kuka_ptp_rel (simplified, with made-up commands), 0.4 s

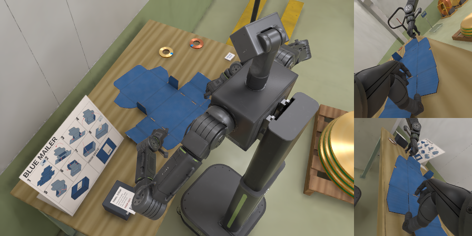R joints -3 65 -40 116 86 -27 -54, 327 -188 38, 8 19 -98, 38 90 21, 30, tips 13 10 91, 13 69 91, 5 37 63, -8 34 55, -18 33 50. L joints 0 61 -42 116 79 -31 -48, 330 165 37, 7 -19 -98, -35 91 -20, 30, tips 13 -10 91, 13 -69 91, 5 -36 63, -9 -34 56, -18 -33 50. Torso joints 809. Base. Camera -200 662 1328, 37 -41 -83, -74 -68 1

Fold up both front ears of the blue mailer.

R: PTP_REL {A1 0.32, A2 -5.39, A3 -1.87, A4 -6.09, A5 0.54, A6 0.09, A7 -5.37}
L: PTP_REL {A1 0.42, A2 -5.04, A3 -2.16, A4 -6.55, A5 1.60, A6 1.05, A7 -6.20}
L: GRIP(29.9)
